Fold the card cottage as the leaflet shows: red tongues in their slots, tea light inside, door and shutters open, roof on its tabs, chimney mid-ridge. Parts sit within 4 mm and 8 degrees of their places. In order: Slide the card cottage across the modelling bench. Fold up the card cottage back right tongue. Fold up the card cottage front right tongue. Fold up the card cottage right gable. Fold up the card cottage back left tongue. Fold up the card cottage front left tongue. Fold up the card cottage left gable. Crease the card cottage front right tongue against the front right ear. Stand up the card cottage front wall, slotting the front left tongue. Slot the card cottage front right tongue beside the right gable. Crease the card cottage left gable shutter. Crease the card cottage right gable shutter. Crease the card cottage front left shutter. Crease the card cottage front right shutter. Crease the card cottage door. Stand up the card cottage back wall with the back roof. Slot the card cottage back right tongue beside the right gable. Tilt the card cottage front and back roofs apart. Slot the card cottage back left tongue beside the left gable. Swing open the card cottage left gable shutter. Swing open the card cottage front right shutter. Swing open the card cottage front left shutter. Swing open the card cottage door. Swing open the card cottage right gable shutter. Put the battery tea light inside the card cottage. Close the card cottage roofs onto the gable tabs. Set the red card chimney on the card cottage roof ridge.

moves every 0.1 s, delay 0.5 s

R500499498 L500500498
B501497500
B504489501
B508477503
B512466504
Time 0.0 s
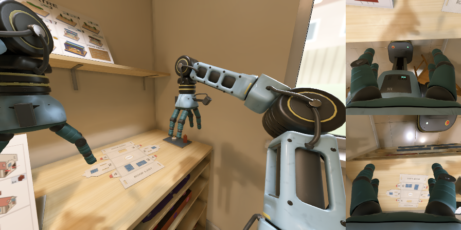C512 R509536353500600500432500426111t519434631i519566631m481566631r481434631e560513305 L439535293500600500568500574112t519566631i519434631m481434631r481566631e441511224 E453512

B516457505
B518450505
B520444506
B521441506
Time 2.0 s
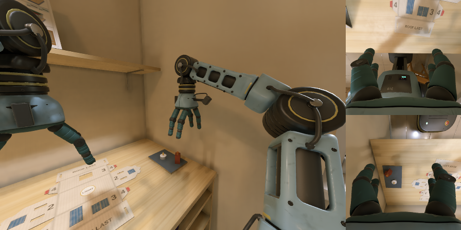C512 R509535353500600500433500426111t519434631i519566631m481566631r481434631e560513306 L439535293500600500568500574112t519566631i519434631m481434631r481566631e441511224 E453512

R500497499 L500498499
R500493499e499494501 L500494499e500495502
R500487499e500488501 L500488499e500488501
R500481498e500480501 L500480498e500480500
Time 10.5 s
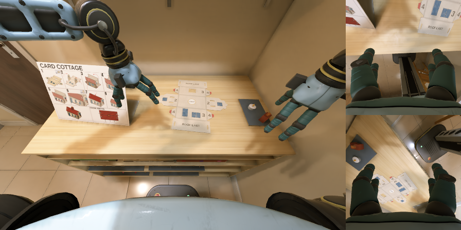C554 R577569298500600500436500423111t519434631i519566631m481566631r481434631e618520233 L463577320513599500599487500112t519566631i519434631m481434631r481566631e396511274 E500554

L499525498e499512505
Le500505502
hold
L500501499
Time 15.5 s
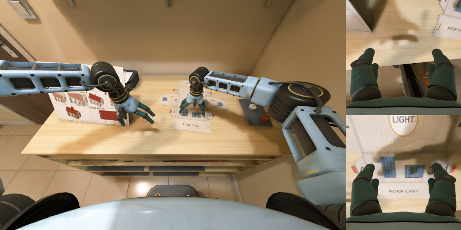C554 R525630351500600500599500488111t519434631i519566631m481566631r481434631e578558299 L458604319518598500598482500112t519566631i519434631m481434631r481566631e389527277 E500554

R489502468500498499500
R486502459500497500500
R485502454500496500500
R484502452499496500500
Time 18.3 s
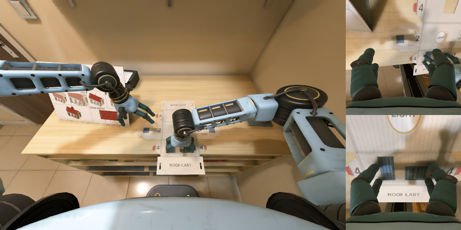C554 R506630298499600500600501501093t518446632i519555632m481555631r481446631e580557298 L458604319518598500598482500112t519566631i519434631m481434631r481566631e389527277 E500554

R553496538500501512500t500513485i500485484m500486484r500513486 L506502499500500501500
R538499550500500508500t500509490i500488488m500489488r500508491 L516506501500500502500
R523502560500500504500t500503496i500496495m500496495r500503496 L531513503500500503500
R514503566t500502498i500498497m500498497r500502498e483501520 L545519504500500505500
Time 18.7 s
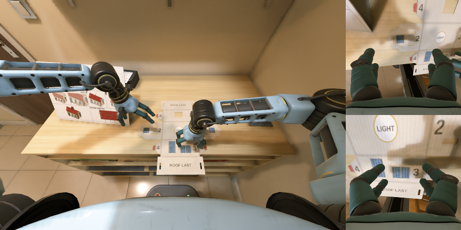C554 R520625304486599500599514501067t518459627i519542628m481542627r481460625e601555286 L458604319518598500598482500112t519566631i519434631m481434631r481566631e389527277 E500554

R508504567t500503498i500496498m500496498r500504498e475500528 L556523505500500506500
R506505565t500509496i500488494m500487494r500512494 L563525504500500506500
R502509558t500502499i500497499m500497499r500503499 L567526504501500506500e573506537
R497514549t500498501i500502500m500503501r500497501 L568526504501500506500
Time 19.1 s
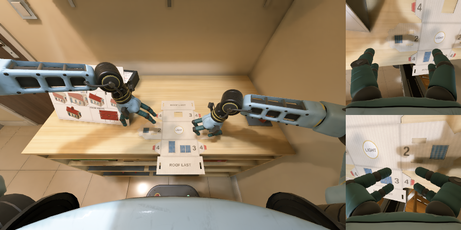C554 R534624319475597499597525500037t519473611i519527612m481527612r481473611e610555277 L463605320516599500599484500112t519566631i519434631m481434631r481566631e393526281 E500554

R493519538t500495502 L565527504501500506500
R490521529 L560528503501500506500
R490518519 L548530502501500504500
R492511510 L532533501501500502500
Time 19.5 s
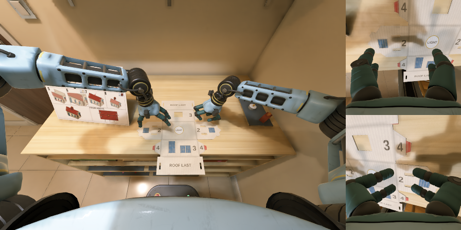C554 R537626340474597499597526500024t519479608i519520609m481519608r481481608e602555285 L481613322508600499600492500112t519566631i519434631m481434631r481566631e413526294 E500554

R495505503i500501500 L517533500
L506528500
R498500499501500500500 L501522499
L500517499
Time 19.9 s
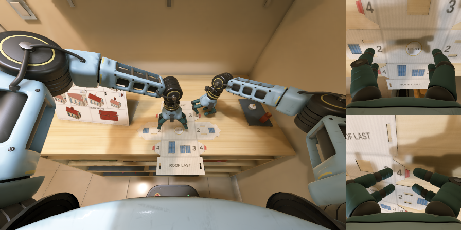C554 R535632351474597499597526500034t519474610i519525610m481526610r481475610e592559292 L501623323501600499600499500112t519566631i519434631m481434631r481566631e436533301 E500554

L499512499
L499508499
hold
hold
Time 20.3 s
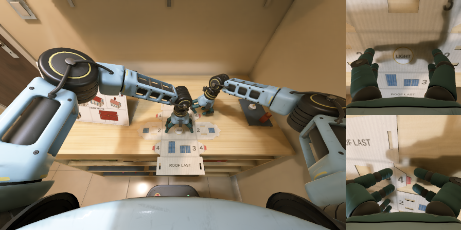C554 R534634352474597500597526500035t519474610i519526610m481526611r481474610e591560292 L505633323500600499600500500112t519566631i519434631m481434631r481566631e442539302 E500554

Li500502501m500502501
hold
R500500501
Lm500503501
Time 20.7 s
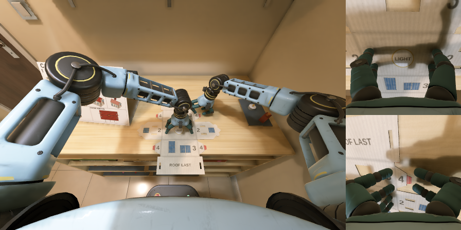C554 R534634353474597500597526500035t519474610i519526610m481526611r481474610e591560293 L505634324500600500600500500112t519566631i519433631m481433630r481566631e442541303 E500554

Li500503501
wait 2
R498503501
R497506501 Li500503502m500503502
R496509501 Lr500499501
R496509501 Li500504502m500504502
R497507500
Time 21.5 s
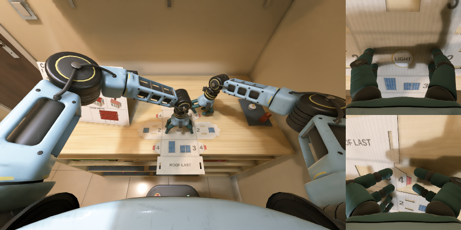C554 R534634353474597500597526500035t519474610i519526610m481526611r481474610e591560293 L505634324500600500600500500112t519566631i519433631m481433630r481566631e443541303 E500554

hold
hold
Li500504501
Lm500504501r500498500
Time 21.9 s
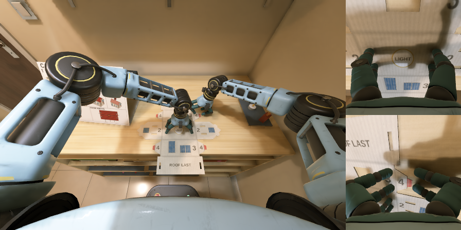C554 R533636353474597500597526500035t519474610i519526610m481526611r481474610e589561294 L505634324500600500600500500112t519566631i519433631m481433631r481566631e443541303 E500554

Lt500499500
R498501500
R497502500 Lt500499501
R495502500 Lr500498501
R494502500i500501501 Li500505502m500505502
R494502500m500501501 Lt500498501
R495501499
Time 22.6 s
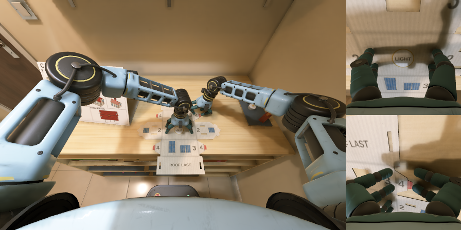C554 R533637354474597500597526500035t519474610i519526610m481526610r481474610e589562294 L505634324500600500600500500112t519566631i519433631m481433631r481567631e443541303 E500554

R496500499m500501501
R496499499 Lr500498501
R496498499
R496498499
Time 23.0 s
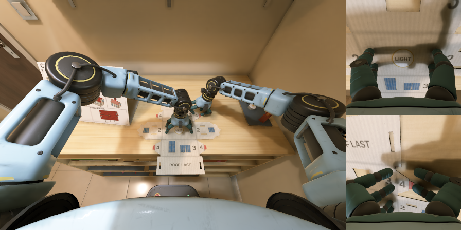C554 R532637354475597500597525500035t519474610i519526610m481526610r481474610e588562295 L505634324500600500600500500112t519567631i519433631m481433631r481567631e443541303 E500554

R496497500 Li500506503m500506503
R495497500500500500500m500499499
R495497500m500498498 Lr500498501
R494497500 Lt500498500
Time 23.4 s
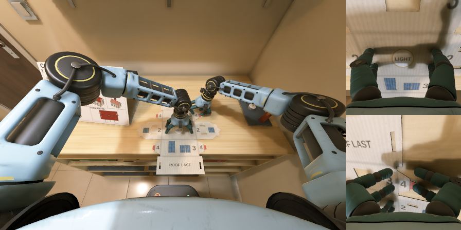C554 R531637354475597500597525501036t519474610i519526611m481527611r481474610e588561295 L505634324500600500600500500112t519566631i519433631m481433631r481566631e442541303 E500554

R493498500m500497497
R492498500m500496496 Lt500499500i500507502m500507502
R490498499 Lr500498501
R489499499m500495495
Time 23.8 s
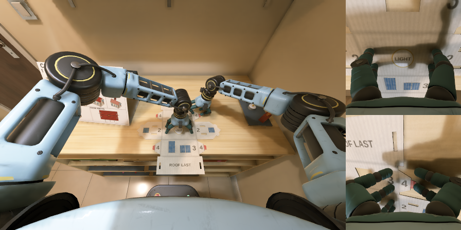C554 R531636354475597500597525501036t519474610i519526611m481528612r481474610e588561295 L505634324500600500600500500112t519566631i519433631m481433631r481566631e442541303 E500554

R489500499m500494494
R489502499
R489504498 Li500508503m500507503
R491507499m500498497 Lt500501500r500499501
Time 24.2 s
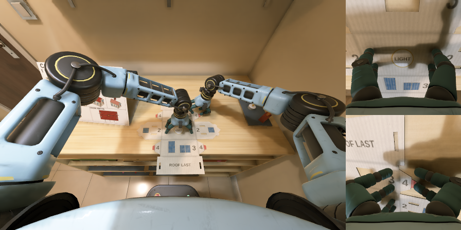C554 R530635354475597500597525501036t519474610i519526611m481529613r481474610e587561295 L505634324500600500600500501112t519566631i519433631m481433631r481566631e442541303 E500554

R495506500m500500501 Lm500507503
R497505500m500502502
R498504500m500503503
Rm500504504
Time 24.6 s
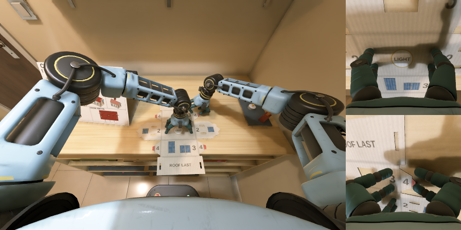C554 R528635354475597500597525501036t519474610i519526611m481523607r481474610e586561296 L505634324500600500600500501112t519565631i519433631m481433631r481566631e442541303 E500554

R501497500m500505505
R502486499i500500499m500506504 Li500506502m500506502r500497501
R503480492m500505503
R505481480m500503502
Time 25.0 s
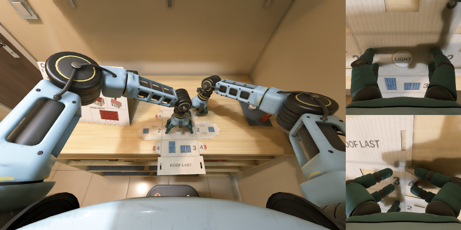C554 R526637354475597500597525501036t519474610i519526611m481521606r481474610e585562296 L505634324500600500600500501112t519566631i519434631m481434632r481567631e443541303 E500554

R507487463m500501500
R510493448m500500499 Lm500506502
R511496436m500499499
R511499430
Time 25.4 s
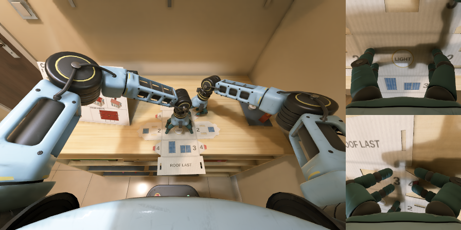C554 R526635353475597500597525501035t519474610i519526610m481526610r481474610e587560296 L505634324500600500600500501112t519566631i519434631m481434631r481566631e443541303 E500554

R510502427 Lt499500500
R508506427
R507508428e528498468 Lm500506502r500497500
R506509430
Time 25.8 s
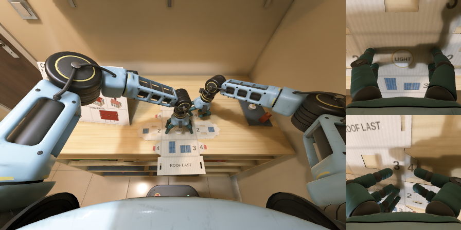C554 R529630341475597501597525501035t519474610i519526610m481526610r481474610e598558289 L505634324500600500600500501112t519566631i519434631m481434631r481566631e443541303 E500554

R505508438
R504507448
R503505464 Lm500506502
R501503479
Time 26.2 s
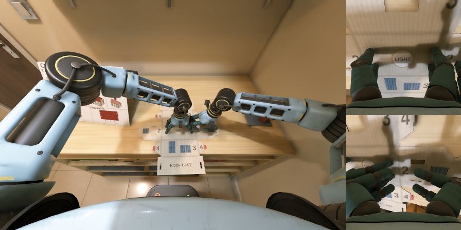C554 R532631319475597501597525501035t519474610i519526610m481526610r481474610e609557278 L505634324500600500600500501112t518566631i519434631m481434631r481566631e443541303 E500554

Lr500497502
hold
hold
Lt500501500r500497502
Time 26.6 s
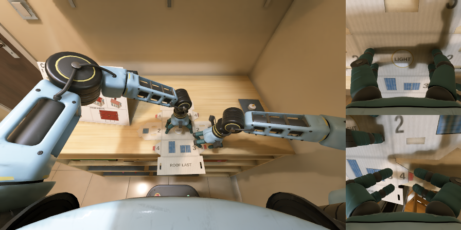C554 R533633301475597501597525501035t519474610i519526610m481526610r481474610e614557271 L505634324500600500600500501112t518566631i519434631m481434631r481566630e443541303 E500554

hold
hold
R500501500
R501501500 Lr500497501
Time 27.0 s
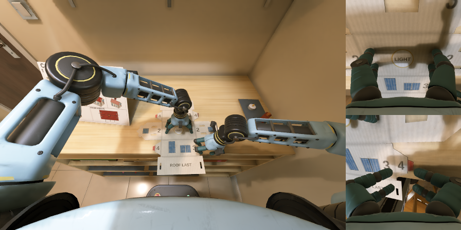C554 R534634296475597500597525501035t519474610i519526610m481526610r481474610e615558269 L505634324500600500600500501112t518566631i519434631m481434631r481566631e443541303 E500554

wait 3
Lt500500499
hold
R499501500
R499504500500499500500
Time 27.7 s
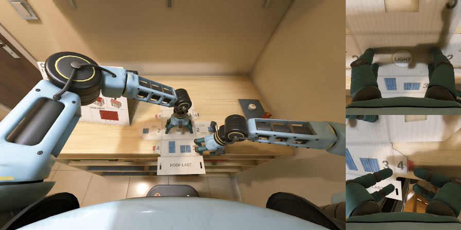C554 R534634296475597500597525501035t519474610i519526610m481526610r481474610e616558269 L505634324500600500600500501112t518566631i519434631m481434631r481566631e442541303 E500554

R498507500
R497509500499498501500
R496510500
R496507500
R495504500500499500500 Lt500501501
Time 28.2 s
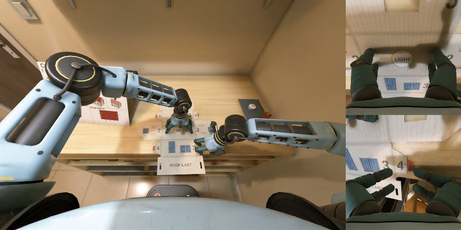C554 R534635296475597500597525501035t519474610i519526610m481526610r481474610e615558269 L505634324500600500600500501112t519566630i519434631m481434631r481566631e443541303 E500554

R494502500i500501501
R494502500
R495501500i500502502
R496500500i500502502 Lr500497501
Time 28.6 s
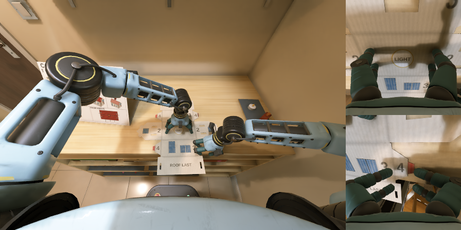C554 R533637296474597499597526502034t519474610i519525609m481526610r481474610e614559270 L505634324500600500600500501112t519566630i519434631m481434631r481566631e443541303 E500554

R496499500i500502502
R496499500 Li500507503
R496498500 Lm500506503
R496498500
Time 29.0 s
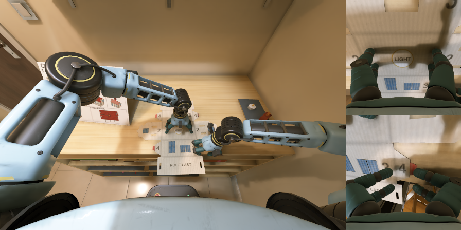C554 R532638296474597499597526502034t519474610i519525609m481526610r481474610e613559272 L505634325500600500600500501112t519566632i519434631m481434631r481566631e442541304 E500554

R496498500 Lt500500499
R496498500
R495498500i500498499 Lt500501499
R494498500i500498498
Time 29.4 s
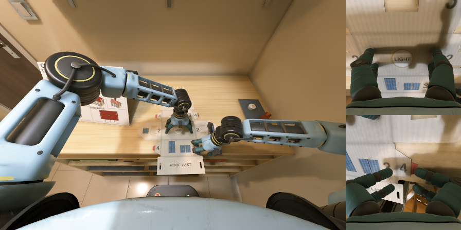C554 R532637296474597499597526502036t519474610i519527611m481526610r481474610e613559272 L505634325500600500600500501112t519566632i519434631m481434631r481566631e442541304 E500554

R493498499i500497497
R492498500i500496496
R491498500i500495495 Lm500507502
R490499500i500494495 Li500508502
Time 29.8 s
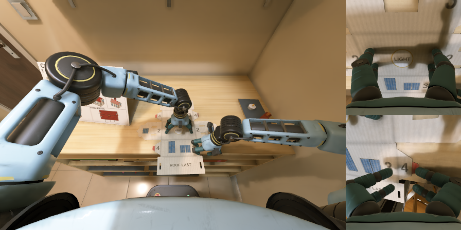C554 R531636296474597499597526502038t519474610i519529613m481526610r481474610e613559272 L505634325500600500600500501112t519566631i519433631m481433631r481566631e442541303 E500554

R490500500i500493494 Lr500499500
R490501501i500492493
R491503501i500492492 Lm500508502
R492503500i500492492 Li500508503r500501500
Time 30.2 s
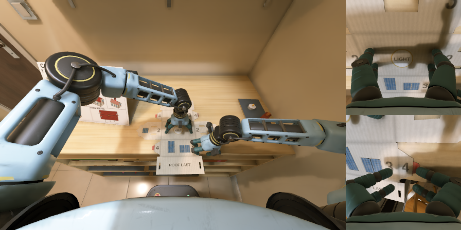C554 R530636295474597499597526502039t519474610i519530614m481526610r481474610e612559273 L505634325500600500600500500112t519566631i519433631m481433631r481565631e442541303 E500554

R491504500i500492492 Lm500508503r500502500
Ri500492492 Lt500502500i500507503r500504500
R493503501
R497500501 Lr500505499
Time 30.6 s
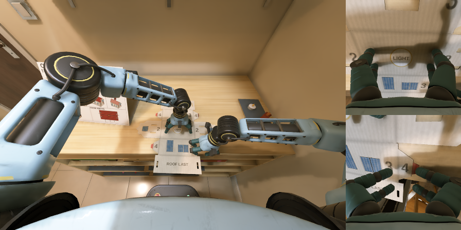C554 R528636295475597499597525501038t519474610i519529613m481526610r481474610e612560274 L505634325500600500600500499112t519566631i519434631m481433631r481563631e442541303 E500554

R500491500i500498498
R503483502i500499500 Li500505502m500505502r500505498
R509480508i500501502 Lt500499500
R517483515i500502503 Li500504501m500504501r500506497
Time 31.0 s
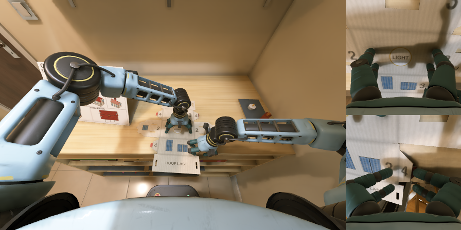C554 R527637295474597499597526502032t519474610i519522606m481526610r481474610e611561275 L505634325500600500600500499112t519567631i519436632m481435632r481563632e442541303 E500554

R528489527i500504504e511486487
R536495537i500504504 Lr500507497
R542500544 Li500504501
R544504547 Lt500499500i500504502m500504502r500506498
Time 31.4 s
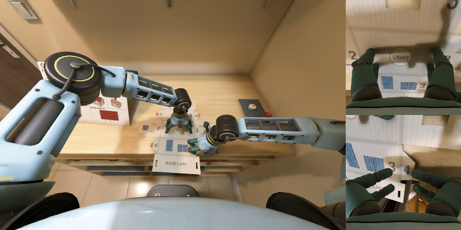C554 R528633296474597499596526503031t519474610i519521605m481526610r481474610e612559274 L505634325500600500600500499112t519567631i519436632m481435632r481564632e442541303 E500554

R542507546
R539509543 Li500503502m500504502
R533509536 Lt500499500i500504502
R525508528
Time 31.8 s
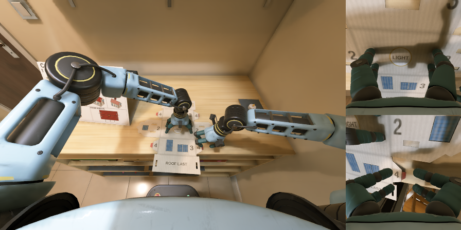C554 R538631306474596499596526503035t519474610i519525610m481526610r481474610e615555270 L505634325500600500600500499112t519567631i519435631m481435631r481565631e442541303 E500554

R515505517 Lr500502499
R507502509 Lr500501499
Lr500500499
hold
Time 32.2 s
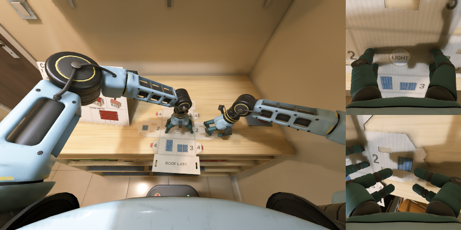C554 R550633321473596498596527503035t519474610i519526610m481526610r481474610e615555269 L505634324500600500600500499112t518566631i519434631m481434631r481569630e442541303 E500554

Lr500499500
Lt500499501r500499501
Lm500506502
Li500505501r500498501
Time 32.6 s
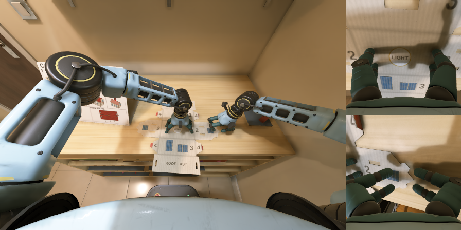C554 R554634325474596498596526503035t519474610i519526610m481526610r481474610e615556270 L505634324500600501600500499112t518566631i519434631m481433631r481569630e443541303 E500554

R499500499 Lr500498501
Lr500497501
Lt501499501r500497502
R499499500
Li500505502r500496502
hold
Lm500506503r500495502
R498496497
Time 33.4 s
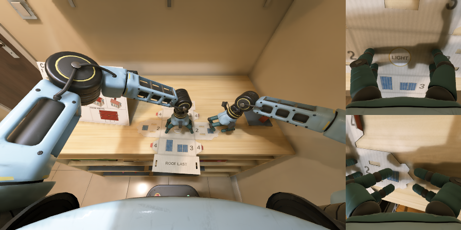C554 R554634325474597499596526503035t519474610i519526610m481526610r481474610e615556270 L505634324500600501600500500112t519566631i519434631m481433631r481568630e442541303 E500554

R494487493 Lm500507503
R486484482500501500500 Lr500495502
R474487468500503500500
R464494455500504500500 Lt500500499i500505503r500494502
R457498447500504500500
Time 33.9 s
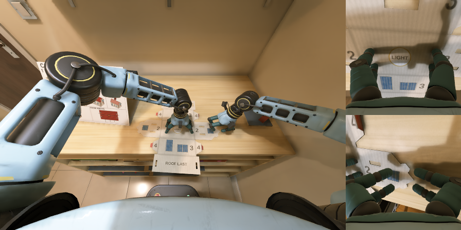C554 R554634325474597499596526503035t519474610i519526610m481526610r481474610e615556270 L505634324500600501600500499112t519566632i519434631m481433631r481568631e442541303 E500554

R455500444500504500500e497503504
R456500445500504500500e494504509 Lm500508502r500494502
R462504454500504500500e493505512 Li500506502
R473512467 Lr500493502
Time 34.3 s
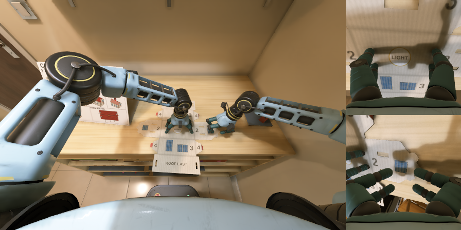C554 R547630317474597500597526501035t519474610i519526610m481526610r481474610e616555268 L505634324500600500600500500112t519566631i519434631m481433631r481567631e442541303 E500554

R484518481
R492518491 Lt500500501
R495514497
R496512499 Lm500508503r500492503
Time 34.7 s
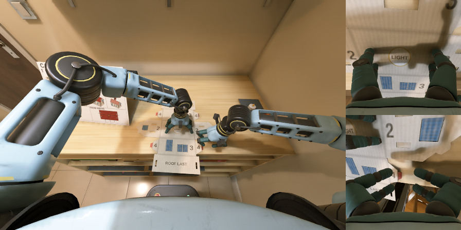C554 R534630299475597502597525496035t519474610i519526610m481526610r481474610e615556270 L505634325500600500600500500112t519566631i519433631m481434631r481567631e443541303 E500554

R495509500
R495506500
R495503500 Lr500492503
R494502500 Li500506501
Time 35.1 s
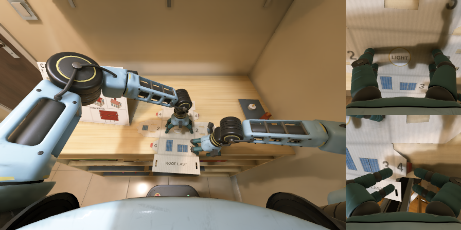C554 R530636295475597502597525495035t519474610i519526610m481526610r481474610e613559272 L505634325500600501600500500112t519566631i519434631m481434631r481567630e443541303 E500554

R495501501i500502502
R496500500 Lr500492503
R497499500i500503503 Li500506502
R498498500
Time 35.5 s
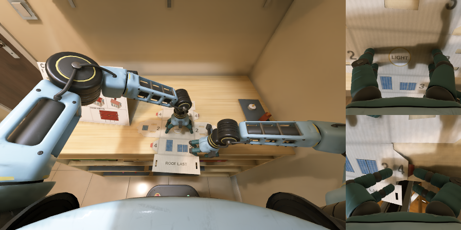C554 R528638295475597502597525495034t519474610i519525609m481526610r481474610e612560274 L505634325500600501600500500112t519566631i519434631m481434631r481567631e443541303 E500554

R498497500
Lm500509504
R498497500 Li500506503
R498497500 Lr500491504
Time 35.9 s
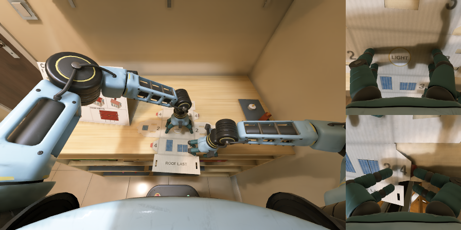C554 R527638295475597502597525495034t519474610i519525609m481526610r481474610e611561275 L505634325500600501600500500112t519566631i519434630m481434631r481567631e442541303 E500554

R497497500
R497498500
R496498500i500499499 Lt500500499m500509503r500491503
R495498500
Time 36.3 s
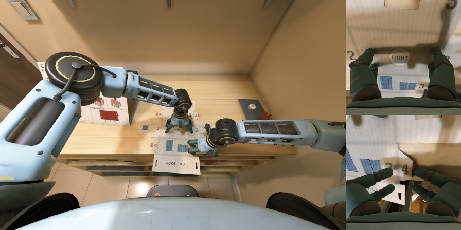C554 R527637295475597502597525495036t519474610i519527611m481526610r481474610e611560275 L505634325500600500600500500112t519566631i519434631m481433631r481567631e442541303 E500554

R494499500i500498498
R494500500
R494501500i500498498
R494501500i500498498
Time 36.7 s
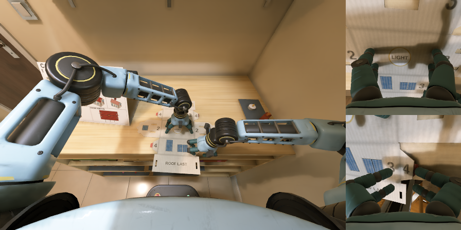C554 R526636295475597502597526495037t519474610i519528612m481526610r481474610e610560275 L505634325500600500600500500112t519566631i519434631m481434631r481566631e442541303 E500554

R494502500 Lt500501501
R494504501 Lm500510503
R494505501 Lm500510502
R494505500
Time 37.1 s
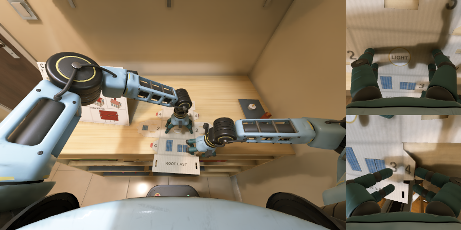C554 R524636295475597502597526495036t519474610i519527611m481526610r481474610e609561277 L505634325500600500600500500112t519566630i519434631m481434631r481566631e442541303 E500554

R494504500
Li500507502
R495498500 Lm500509503r500491502
R497488500i500500501
